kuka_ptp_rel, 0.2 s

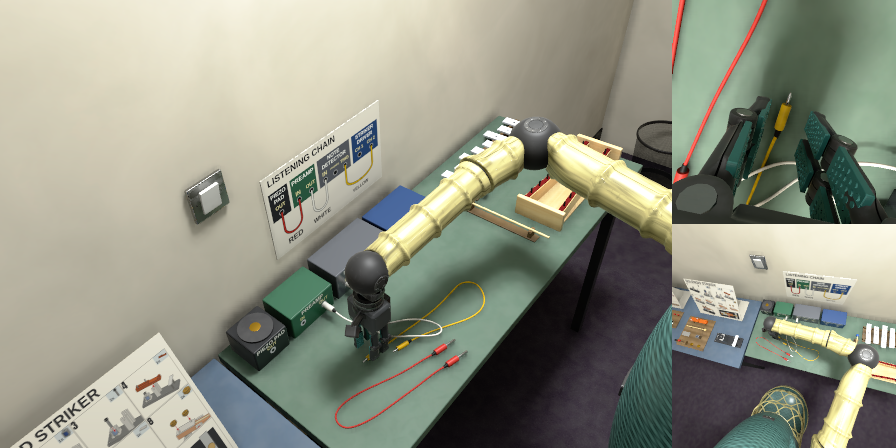R joints 92 19 80 101 -91 -81 -1, 678 108 49, 1 0 -100, 99 -12 1, 36. Torso joints 576. Camera 143 692 1133, 53 -52 -67, -75 -66 -9

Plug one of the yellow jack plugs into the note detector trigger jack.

PTP_REL {A1 -0.03, A2 0.77, A3 -0.04, A4 0.79, A5 -0.22, A6 0.02, A7 0.04}
SET_torso({t1 1.7})
